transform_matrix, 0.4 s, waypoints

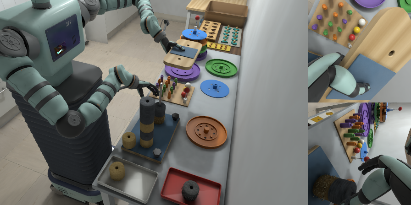R 444 60 137, 62 -17 -76, 26 96 0, 72, tips 13 -3 105, 18 82 105, 3 81 105. L 525 260 295, 99 -16 0, 0 0 100, 15, tips 12 -26 104, 18 -53 105, 4 -53 105. Base. Camera 672 -655 787, -21 71 -67, 95 32 4
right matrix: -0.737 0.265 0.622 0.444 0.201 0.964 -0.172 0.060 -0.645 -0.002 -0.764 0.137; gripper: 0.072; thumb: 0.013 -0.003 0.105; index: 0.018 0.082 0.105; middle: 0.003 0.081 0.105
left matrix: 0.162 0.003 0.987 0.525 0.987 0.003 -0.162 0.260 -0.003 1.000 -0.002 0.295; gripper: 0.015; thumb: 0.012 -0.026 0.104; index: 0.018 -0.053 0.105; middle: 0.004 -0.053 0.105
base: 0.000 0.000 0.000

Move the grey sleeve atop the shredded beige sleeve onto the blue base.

right matrix: -0.736 0.264 0.623 0.475 0.201 0.964 -0.171 0.051 -0.646 0.000 -0.764 0.109; gripper: 0.069; thumb: 0.013 -0.001 0.105; index: 0.018 0.079 0.105; middle: 0.003 0.078 0.105
left matrix: 0.162 0.002 0.987 0.524 0.987 0.002 -0.162 0.259 -0.003 1.000 -0.002 0.296; gripper: 0.000; thumb: 0.013 -0.040 0.100; index: 0.017 -0.042 0.102; middle: 0.004 -0.046 0.102
